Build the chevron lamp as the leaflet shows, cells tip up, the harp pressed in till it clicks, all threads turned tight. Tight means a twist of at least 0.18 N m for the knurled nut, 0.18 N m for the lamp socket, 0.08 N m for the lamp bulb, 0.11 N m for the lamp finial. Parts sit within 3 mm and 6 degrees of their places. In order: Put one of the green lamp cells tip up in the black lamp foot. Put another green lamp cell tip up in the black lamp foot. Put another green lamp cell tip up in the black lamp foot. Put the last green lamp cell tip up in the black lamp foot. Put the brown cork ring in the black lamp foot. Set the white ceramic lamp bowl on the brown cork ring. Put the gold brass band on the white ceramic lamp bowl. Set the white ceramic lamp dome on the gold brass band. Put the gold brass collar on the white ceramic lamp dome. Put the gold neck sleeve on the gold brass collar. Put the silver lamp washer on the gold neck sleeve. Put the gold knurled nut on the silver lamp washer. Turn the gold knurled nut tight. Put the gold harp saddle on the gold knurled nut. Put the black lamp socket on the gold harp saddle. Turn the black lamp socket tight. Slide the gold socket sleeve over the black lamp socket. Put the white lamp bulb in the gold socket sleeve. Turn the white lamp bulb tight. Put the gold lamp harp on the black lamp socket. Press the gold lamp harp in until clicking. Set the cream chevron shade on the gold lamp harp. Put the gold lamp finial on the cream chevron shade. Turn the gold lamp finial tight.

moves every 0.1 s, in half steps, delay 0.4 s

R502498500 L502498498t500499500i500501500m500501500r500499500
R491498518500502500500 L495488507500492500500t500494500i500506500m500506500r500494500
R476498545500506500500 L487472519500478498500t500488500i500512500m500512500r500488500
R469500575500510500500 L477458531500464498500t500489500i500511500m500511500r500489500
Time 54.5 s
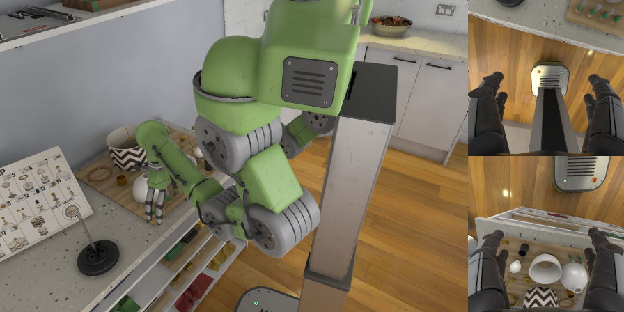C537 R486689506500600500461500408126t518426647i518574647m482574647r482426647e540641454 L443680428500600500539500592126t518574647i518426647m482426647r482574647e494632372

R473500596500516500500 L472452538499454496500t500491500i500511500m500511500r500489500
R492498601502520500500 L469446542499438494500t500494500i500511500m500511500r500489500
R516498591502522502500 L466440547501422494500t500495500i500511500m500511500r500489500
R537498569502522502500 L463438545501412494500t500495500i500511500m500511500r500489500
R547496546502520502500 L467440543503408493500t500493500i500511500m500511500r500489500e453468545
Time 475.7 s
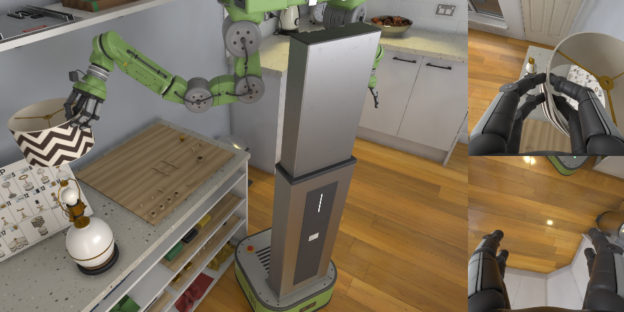C537 R655697613500600500406500534126t518426647i518574647m482574647r482426647e606656558 L382621451465570438408488539000t518507646i518495646m482495646r482506647e466622497

L560498414500476500500
L552506414500482500500
L532520429
L515550459498498500500
L505580485m500530482r500468479
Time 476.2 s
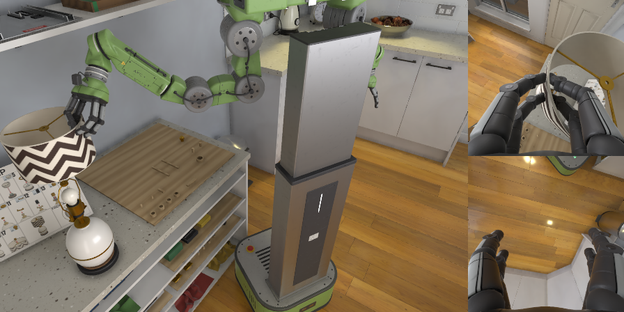C537 R655697614500600500406500534126t518426647i518574647m482574647r482426647e606656558 L394618432479570432402489518000t518507646i518495646m482495646r482506647e467620491

L502596500e533542512
L500592502
L500574502
L502554500500500502500
L502530500
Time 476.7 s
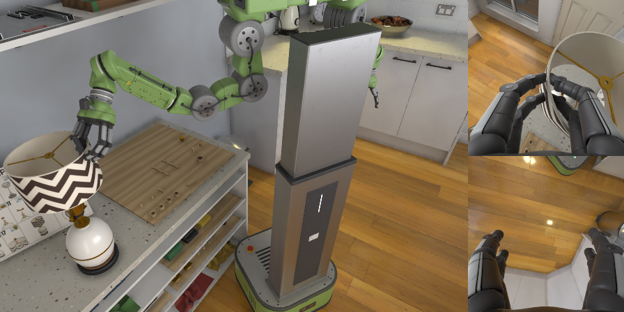C537 R655697613500600500406500534126t518426647i518574647m482574647r482426647e606656558 L399633422482570431402489514000t518507646i518495646m482495646r482506647e472628489

hold
hold
hold
hold
L504500501503500506500
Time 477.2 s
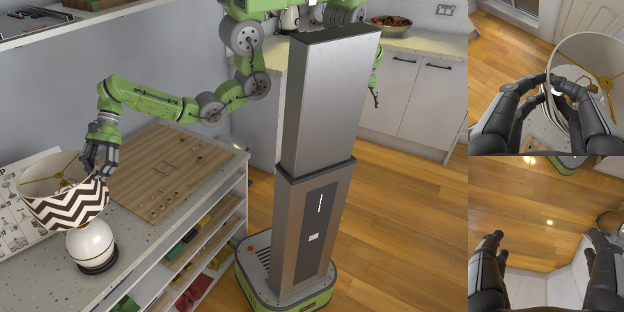C537 R655697613500600500406500534126t518426647i518574647m482574647r482426647e606656558 L399646422482570431402489514000t518507646i518495646m482495646r482506647e476633491

L505504503504500509500t500479487i500527484r500468478
L504512501
L504516499
L502518500
L500518500
L500518500
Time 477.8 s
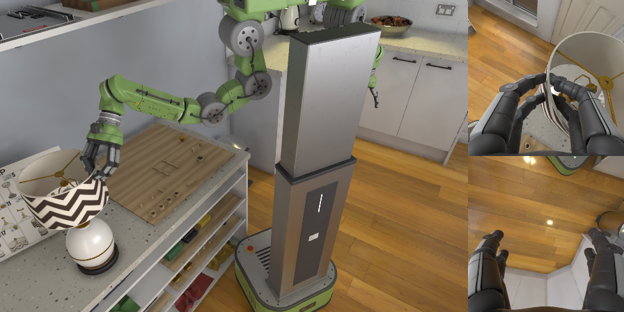C537 R655697613500600500406500534126t518426647i518574647m482574647r482426647e606656558 L399647423480570432402485514000t518507646i518495646m482494646r482506646e477634491

L500516500
L502510500
hold
hold
hold
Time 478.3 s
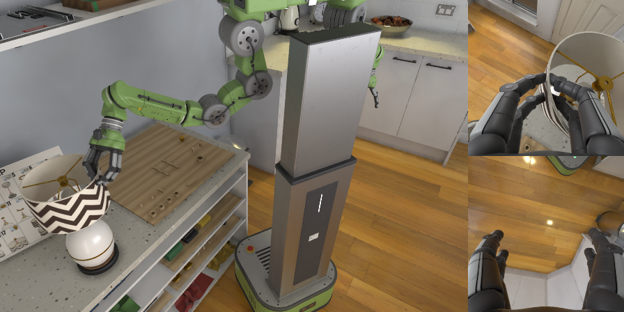C537 R655697613500600500406500534126t518426647i518574647m482574647r482426647e606656558 L399652423480570432402485514000t518507646i518495646m482494646r482506646e479636491

hold
L500508500
L502516500t500483491i500521489m500523488r500474485
L502512500t500494497i500508497m500508497r500491496
Lt500501500i500499500m500499500r500501500
Lt500501500r500501500
Lt500501499i500498499m500499499r500501499
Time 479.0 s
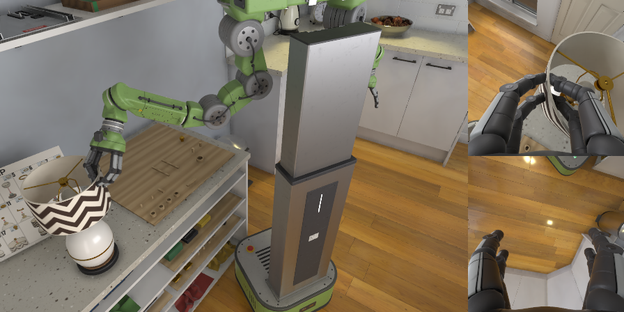C537 R655697613500600500406500534126t518426647i518574647m482574647r482426647e606656558 L399654423480570432402485514000t518507646i518495646m482494646r482506646e479637492

Lt500502499m500498499r500501499
Lt500505500i500493500m500493500r500506499
Lt500511501i500489501m500487501r500512500
Lt500508501m500490501r500509500
Lt500504500
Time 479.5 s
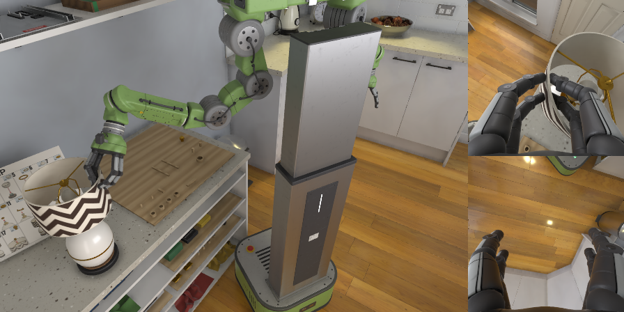C537 R655697613500600500406500534126t518426647i518574647m482574647r482426647e606656558 L399655423479570432402485514001t518510646i518492646m482492646r482509647e479637492

Lm500499500
hold
hold
hold
hold
L500502500
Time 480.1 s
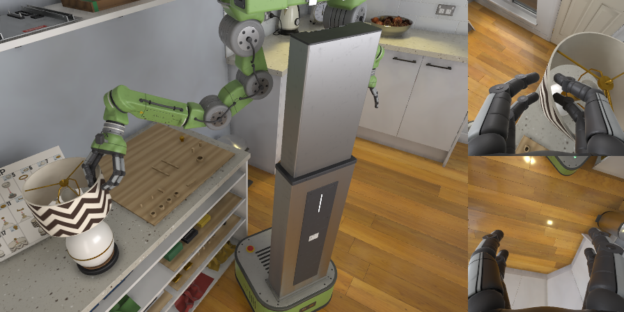C537 R655697613500600500406500534126t518426647i518574647m482574647r482426647e606656558 L399655423479570432402485514021t518519646i518481647m482481647r482519646e479637492

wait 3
L502474498
L502448498
L500434500
L501436508
L504450532502500498500
L508470555504500497500
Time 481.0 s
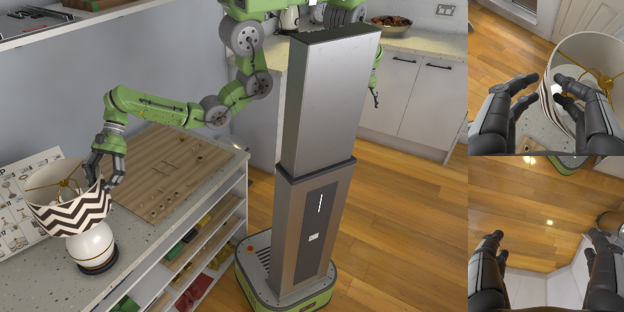C537 R655697613500600500406500534126t518426647i518574647m482574647r482426647e606656558 L399652423479570432402485514021t518519646i518481647m482481647r482519646e478636491

L507486564506500497500
L503494562506498499500
L492506570508498499500
L483518584509500496500
L471530601511500496500
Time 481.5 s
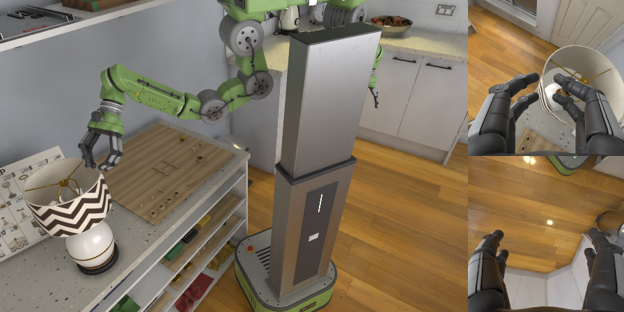C537 R655697613500600500406500534126t518426647i518574647m482574647r482426647e606656558 L400639431480571433402485514021t518519646i518481647m482481647r482519646e478631493

L465536610511500496500
L466536606511500496500
L474532590511500496500
L484524570511500496500
L496522556510500498500
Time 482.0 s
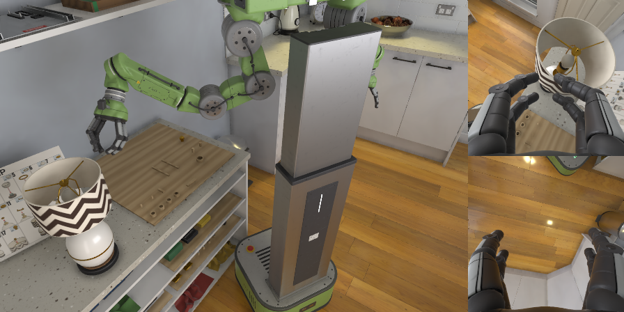C537 R655697613500600500406500534126t518426647i518574647m482574647r482426647e606656558 L396643453481576438402486513021t518519646i518481647m482481647r482519646e475630499

L506530566512502498500
L511540583513502496500
L513544595515500495500
L515546597515500495500
L513540581513500496500
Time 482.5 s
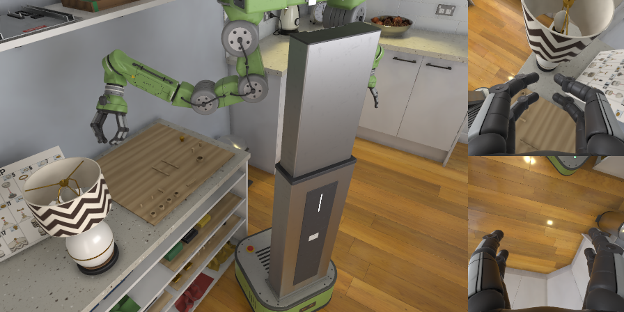C537 R654697614500600500406500534126t518426647i518574647m482574647r482426647e606656558 L391651475484582445401488511021t518519646i518481647m482481647r482519646e473629504

L511534563511500496500
L512530557512500498500
L516534564514500498500
L519544582515500495500
L522554600517500495500
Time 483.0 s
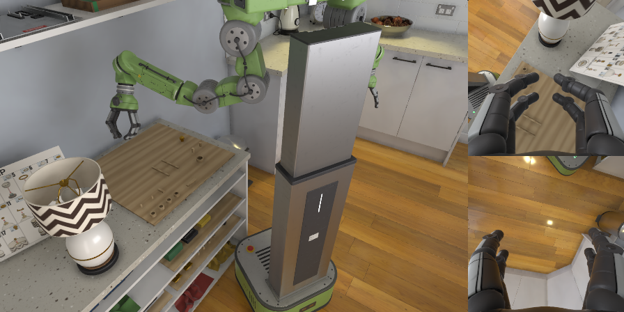C537 R655697614500600500406500534126t518426647i518574647m482574647r482426647e606656558 L395662498487588454401491511021t518519646i518481647m482481647r482519646e474631509

L525560607517500495500
L526562609519500494500
L528564609519502494500
L529566606520502496500
L531566606520500496500
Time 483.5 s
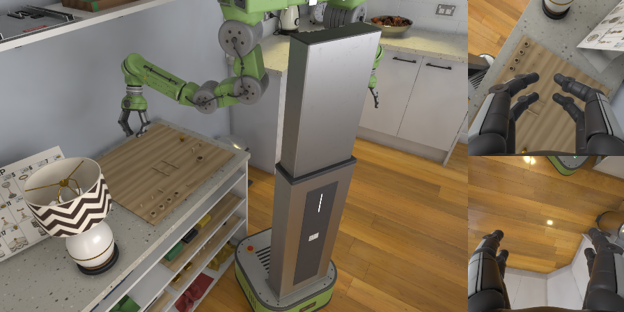C537 R655697613500600500406500534126t518426647i518574647m482574647r482426647e606656558 L399674520491593466401493509021t518519646i518481647m482481647r482519646e474635514

L533566604518500497500
L533568604518500497500
L535570603518500497500
L535572603516500497500
L536572601516500497500
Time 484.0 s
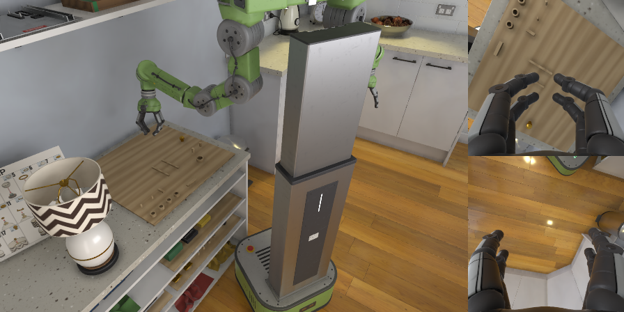C537 R655697614500600500406500534126t518426647i518574647m482574647r482426647e606656558 L407692550495598480400497509021t518519646i518481647m482481647r482519646e474642521

L538572601516500497500
L538572597514500499500
L534566589512500500500
L530558578512500500500
L523544559
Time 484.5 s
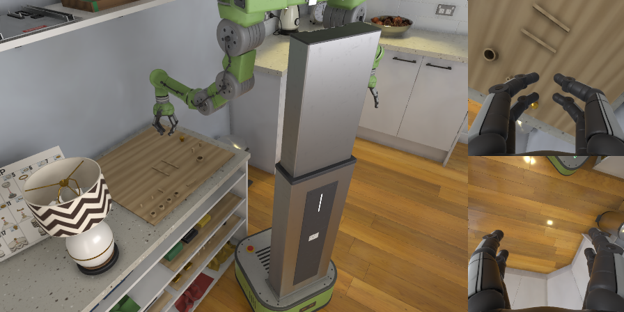C537 R655697614500600500406500534126t518426647i518574647m482574647r482426647e606656558 L416711577499600491400500509021t518519646i518481647m482481647r482519646e473644531

L515530538506500501500
L507514519
hold
L500500498
hold
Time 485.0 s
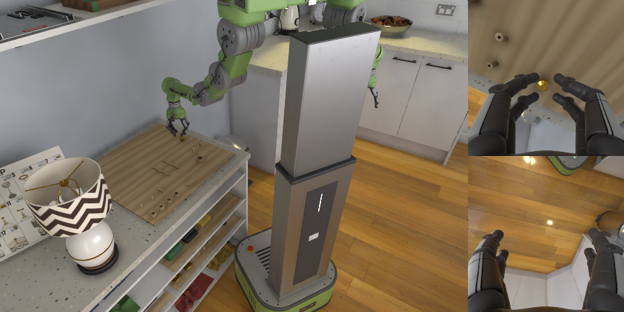C537 R655697614500600500406500534126t518426647i518574647m482574647r482426647e606656558 L424726598500600498400500509021t518519646i518481647m482481647r482519646e471640542

hold
L500506498
L500516498
L500530498
L500538498
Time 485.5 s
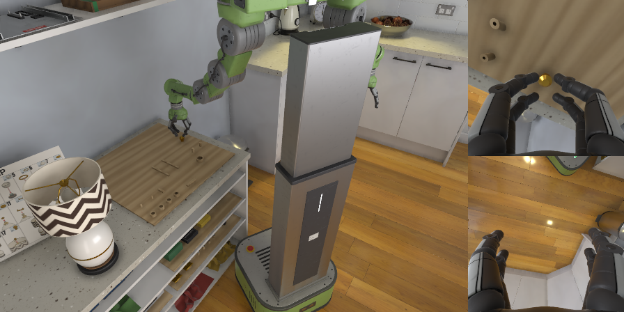C537 R655697613500600500406500534126t518426647i518574647m482574647r482426647e606656558 L425727599500600500400500509021t518519646i518481647m482481647r482519646e471640542

L502526498
L500508498502500500500
hold
Lt500498501i500503500m500503500r500498500
L502498498t500496501i500505500m500506500r500495500
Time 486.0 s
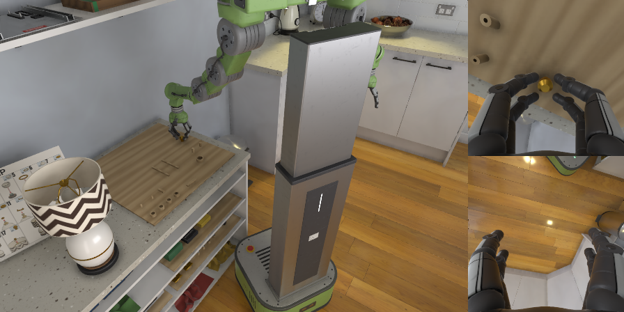C537 R655697614500600500406500534126t518426647i518574647m482574647r482426647e606656558 L425734599500600499400500509021t518519646i518481647m482481647r482519646e468638545

Lt500496500i500505500
Lt500494500i500505500m500506500r500495500
Lt500494500i500505500m500506500r500495500
Lt500495500i500505500m500506500r500495500
Lt500494500i500505500m500506500r500495500
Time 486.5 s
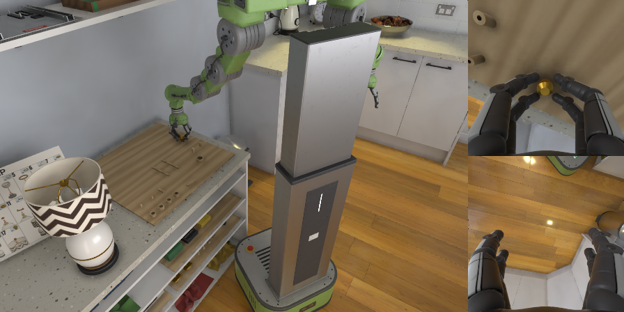C537 R655697614500600500406500534126t518426647i518574647m482574647r482426647e606656558 L425735600500600500400500509015t518516647i518485647m482484647r482516647e468638545

Lt500494500i500505500m500506500r500495500
Lt500499500i500505500r500495500
Lt500498499i500502499m500503499r500499500
Lt500492497i500510496m500510495r500492496
Lt500486494i500516492m500518491r500484492
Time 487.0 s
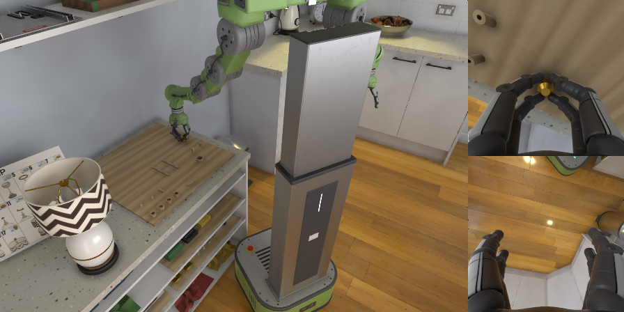C537 R655697614500600500406500534126t518426647i518574647m482574647r482426647e606656558 L425735600500600500400500509001t518508647i518491647m482492647r482509647e468638545

Lt500488495i500515493m500516492r500485493
hold
hold
hold
hold
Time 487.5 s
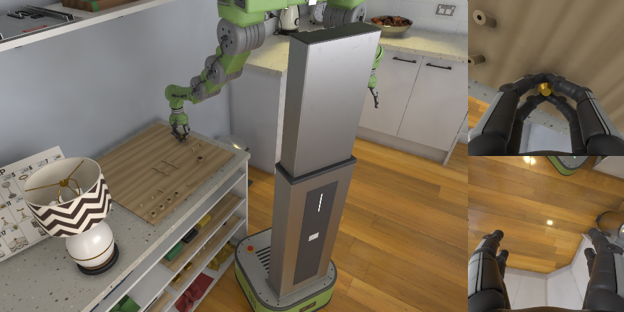C537 R655697614500600500406500534126t518426647i518574647m482574647r482426647e606656558 L425735600500600500400500509000t519505647i518494647m482495647r482507646e468638545

L501496496
hold
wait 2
L496478487500496500500
L491454471500490500500
L483440440500476500500t500489495i500516492m500516492
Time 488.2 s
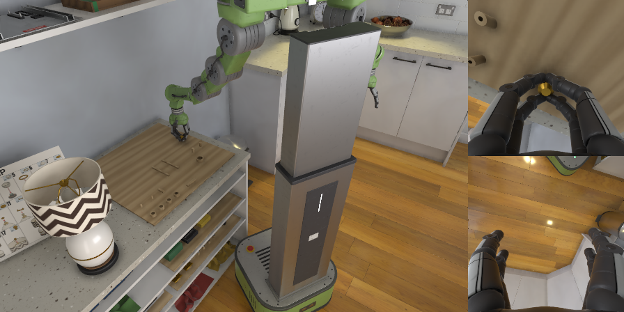C537 R655697614500600500406500534126t518426647i518574647m482574647r482426647e606656558 L425734599500600500400500509000t519505647i518494647m482495647r482507646e469638544

L474434411500464498500t500488494i500518491m500518491r500484492
L469430394500452498500t500487493i500520490m500520490r500482491
L466426390500444500500t500486493i500520489m500520489r500481490
L466428388498436498500
L464430389498432498500i500520489
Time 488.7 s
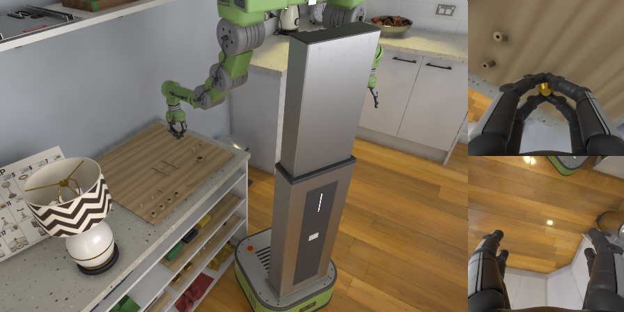C537 R655697614500600500406500534126t518426647i518574647m482574647r482426647e606656558 L422723588500600500400500493000t519505647i518494647m482496647r482507646e473646533

L466430388498426498500
L468430388498422498500
L468430390498420498500
L469434396498422498500
L474444409498432498500
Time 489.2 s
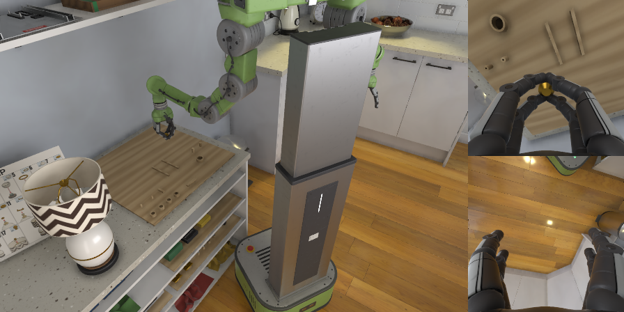C537 R655697614500600500406500534126t518426647i518574647m482574647r482426647e606656558 L413704560499600501420500440000t519504647i518494646m482496647r482507646e478649517

L478454425498442498500
L483460438498450498500
L483462440498450498500
L480454422498438498500e487470482
L476442403500422498500e485452474
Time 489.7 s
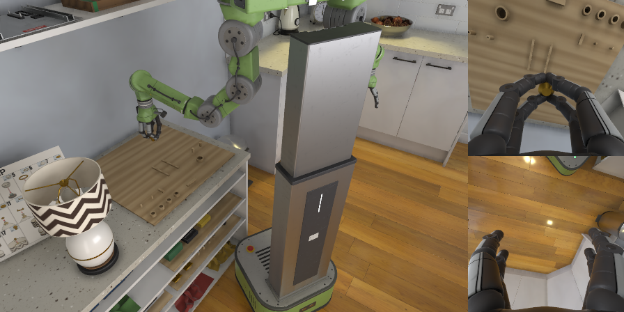C537 R655697613500600500406500534126t518426647i518574647m482574647r482426647e606656558 L406689535499600501472501404000t519504647i518494646m482496647r482507646e476647510

L475434393500412500500e483442471
L474434389498410500500e481438471
L474432389498410498500e476434470
L476432389498410498500e474432466
L476432389498410500500e473430464
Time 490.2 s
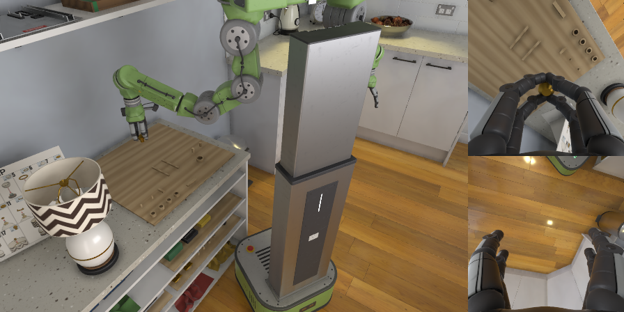C537 R655697614500600500406500534126t518426647i518574647m482574647r482426647e606656558 L400676514500600501533501406000t519504647i518494646m482496647r482507646e472638505

L478432388498410500500e473428462
L478432386500410500500e468428459
L477432384498412500500e463434454
L479434384498416500500e461438450
L479438386498420500500e462438448
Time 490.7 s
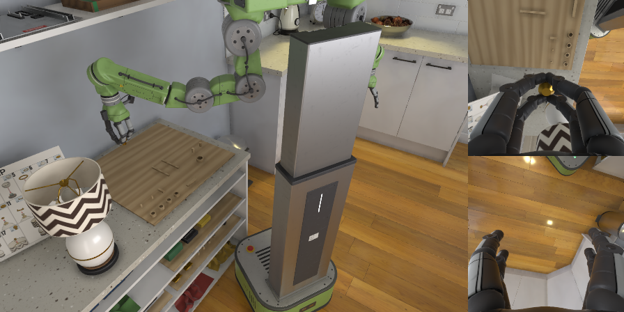C537 R655697614500600500406500534126t518426647i518574647m482574647r482426647e606656558 L394658485501600500592500460000t519504647i518494646m482496647r482507646e466620495

L482446398498430500500e465448451
L484458413498442500500e468464455
L488472431498456502500e475476464
L487484437498462502500e480480467
L482494422498456502500
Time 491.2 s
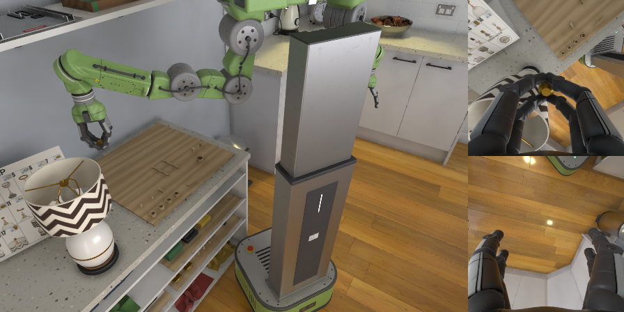C537 R655697613500600500406500534126t518426647i518574647m482574647r482426647e606656558 L388642456501600501594499533000t519504647i518494646m482496647r482507646e455603482

L476498403498448500500
L475502393498450500500
L476506399498456502500
L483514426498470502500
L491518459498484502500
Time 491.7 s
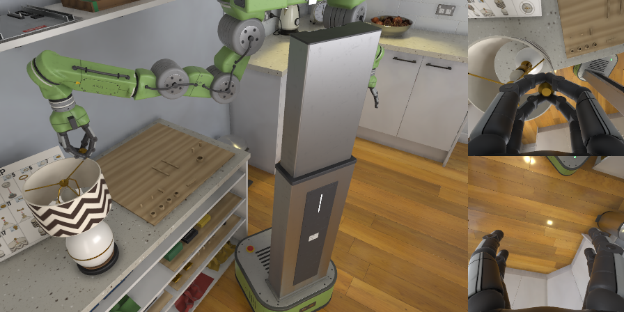C537 R655697614499600500406500534126t518426647i518574647m482574647r482426647e606656558 L383638435501600501572499569000t519504647i518494646m482496647r482507646e447597470

L498514486
hold
L503500504498500502500
L500498502498500502500
hold
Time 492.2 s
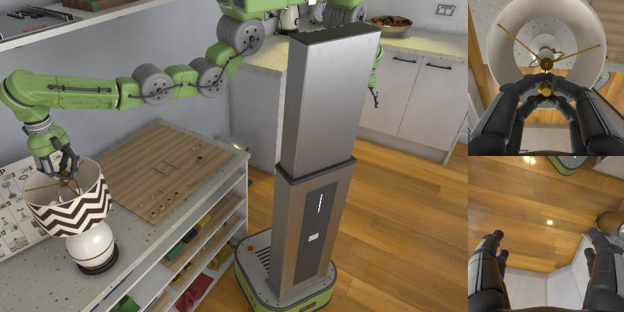C537 R654697613500600500406500534126t518426647i518574647m482574647r482426647e606656558 L379641418501600501553498585000t519504647i518494646m482496647r482507646e441595459

L498500500
L487500508
L475500519
L471498521
L477500518
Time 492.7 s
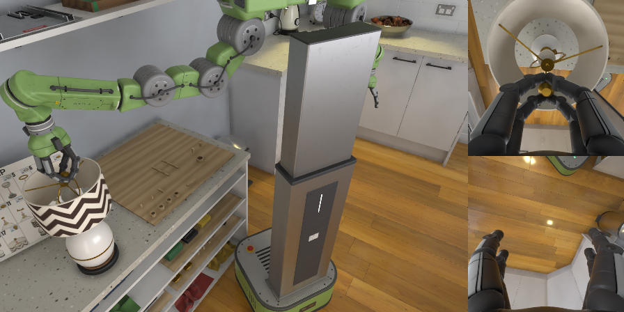C537 R654697613500600500406500534126t518426647i518574647m482574647r482426647e606656558 L379642418500600500553500585000t519504647i518494646m482496647r482507646e441596460

L488504510
L498508502
L502510498
L504510499
L504506501
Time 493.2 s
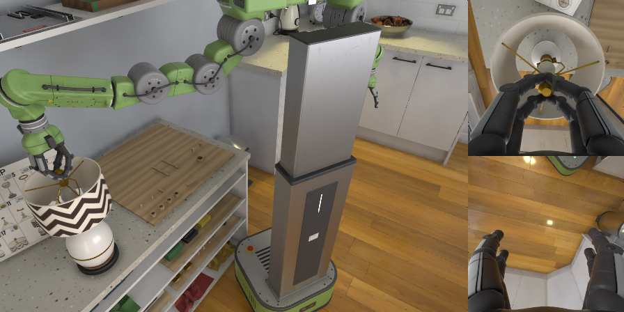C537 R654697613500600500406500534126t518426647i518574647m482574647r482426647e606656558 L373643422501600500553499585000t519504647i518494646m482496647r482507646e437595461

L504504501
hold
L502504502500500500500
hold
L504502501
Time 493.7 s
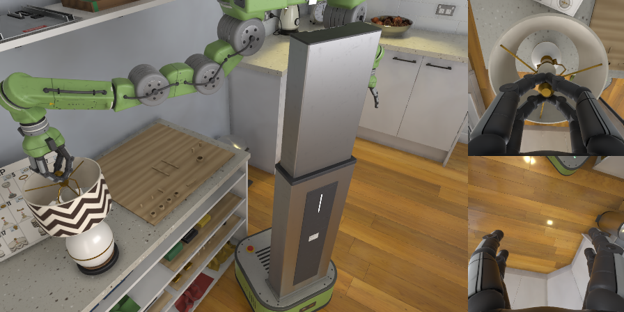C537 R655697613500600500406500534126t518426647i518574647m482574647r482426647e606656558 L373644422500600500553500585000t519504647i518494646m482496647r482507646e437596461

L504494501
L504486501
L502486500
hold
hold
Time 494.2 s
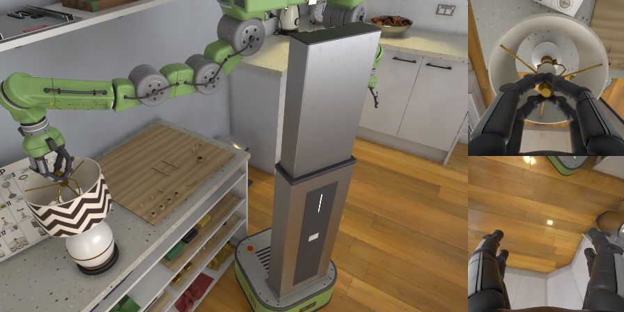C537 R654697613500600500406500534126t518426647i518574647m482574647r482426647e606656558 L373644422500600500553500585000t519504647i518494646m482496647r482507646e437596461

hold
hold
L504496501
L505496503
hold
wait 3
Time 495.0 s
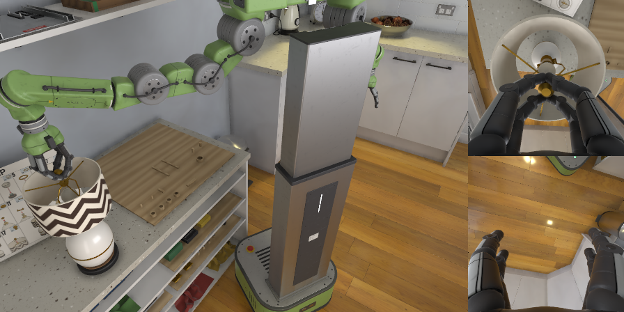C537 R654697613500600500406500534126t518426647i518574647m482574647r482426647e606656558 L373642422500600500553500585000t519504647i518494646m482496647r482507646e437596461

L503500504
L503504504
L502508502
L504508499
L504508499
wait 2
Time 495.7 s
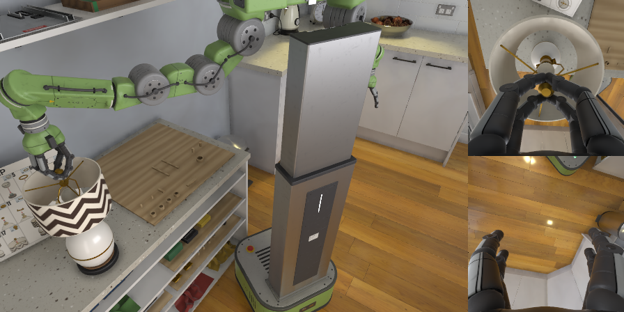C537 R654697613500600500406500534126t518426647i518574647m482574647r482426647e606656558 L373643423500600500553500585000t519504647i518494646m482496647r482507646e437597461

hold
L502496502t499488494i500517491m500517491r500484492
Lt499490495i500514493m500514493r500486494
Lt499489495i500516492m500516492r500484493
L502498502500526500500t500487493i500519490m500519490r500482491
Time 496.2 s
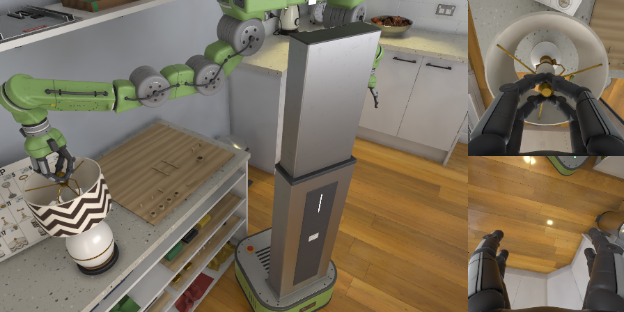C537 R654697613500600500406500534126t518426647i518574647m482574647r482426647e606656558 L373645423500600500553500585000t519504647i518494646m482496647r482507646e438598462

L502500502500570500500t500486493i500520489m500520489r500480490e502482502
L502502502500604500500t500490495i500515493m500514492r500486493
L502500502500614500500m500515492r500485493
L500500502502616500500t499488494i500518491m500517491r500483492
L500500502500616500500t499487493i500520490m500519490r500481491
L502500502500616500500t500486493i500520489m500520489r500480490e500500502
L502500502500616500500
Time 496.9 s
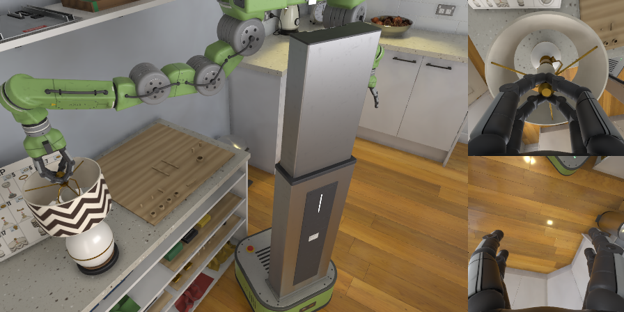C537 R655697613500600500406500534126t518426647i518574647m482574647r482426647e606656558 L373645423500600500589500546000t519504647i518494647m482496647r482507646e438594462

L502500502500616500500e500502500
L502500502500618500500e500502500
L502500502500618500500e500502500
L502500502500616500500e500500500
L502500502500616500500e500502500
